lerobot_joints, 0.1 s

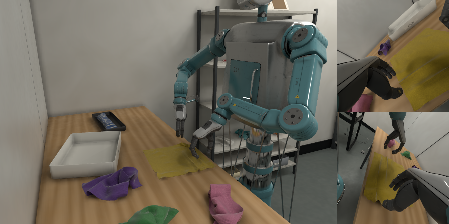R joints 35 57 -69 120 45 -42 6, 344 -156 73, 0 0 -100, 54 84 0, 40, tips 15 19 124, 21 74 125, 4 74 125. L joints 36 30 -78 119 1 -88 80, 364 80 72, 0 0 -100, -100 0 0, 39, tips 15 -20 124, 21 -74 125, 4 -75 125. Torso joints 376. Base. Camera 849 914 532, -36 -89 -29, -92 38 -2
{"right_j1.pos": 35.5, "right_j2.pos": 56.7, "right_j3.pos": -69.5, "right_j4.pos": 119.8, "right_j5.pos": 44.9, "right_j6.pos": -42.3, "right_j7.pos": 5.6, "right_grip.pos": 42, "right_thumb_x.pos": 15.1, "right_thumb_y.pos": 19.3, "right_thumb_z.pos": 124.4, "right_index_x.pos": 21.1, "right_index_y.pos": 74.0, "right_index_z.pos": 125.2, "right_middle_x.pos": 4.2, "right_middle_y.pos": 74.4, "right_middle_z.pos": 124.9, "left_j1.pos": 36.4, "left_j2.pos": 30.2, "left_j3.pos": -78.1, "left_j4.pos": 119.0, "left_j5.pos": 1.1, "left_j6.pos": -88.3, "left_j7.pos": 79.8, "left_grip.pos": 41, "left_thumb_x.pos": 15.2, "left_thumb_y.pos": -19.8, "left_thumb_z.pos": 124.1, "left_index_x.pos": 20.6, "left_index_y.pos": -73.5, "left_index_z.pos": 125.1, "left_middle_x.pos": 4.2, "left_middle_y.pos": -74.8, "left_middle_z.pos": 125.0, "t1.pos": 376.4, "forward.pos": 0.0, "left.pos": 0.0, "turn_left.pos": 0.0}

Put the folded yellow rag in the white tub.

{"right_j1.pos": 34.2, "right_j2.pos": 54.7, "right_j3.pos": -66.9, "right_j4.pos": 118.2, "right_j5.pos": 40.6, "right_j6.pos": -44.3, "right_j7.pos": 12.4, "right_grip.pos": 42, "right_thumb_x.pos": 15.2, "right_thumb_y.pos": 18.9, "right_thumb_z.pos": 124.4, "right_index_x.pos": 21.1, "right_index_y.pos": 74.5, "right_index_z.pos": 126.0, "right_middle_x.pos": 4.2, "right_middle_y.pos": 74.6, "right_middle_z.pos": 125.0, "left_j1.pos": 37.8, "left_j2.pos": 29.7, "left_j3.pos": -76.9, "left_j4.pos": 116.1, "left_j5.pos": 3.0, "left_j6.pos": -85.9, "left_j7.pos": 78.1, "left_grip.pos": 42, "left_thumb_x.pos": 15.4, "left_thumb_y.pos": -19.6, "left_thumb_z.pos": 124.1, "left_index_x.pos": 20.6, "left_index_y.pos": -73.7, "left_index_z.pos": 125.2, "left_middle_x.pos": 4.1, "left_middle_y.pos": -75.3, "left_middle_z.pos": 125.1, "t1.pos": 376.4, "forward.pos": 0.1, "left.pos": -0.2, "turn_left.pos": 0.0}
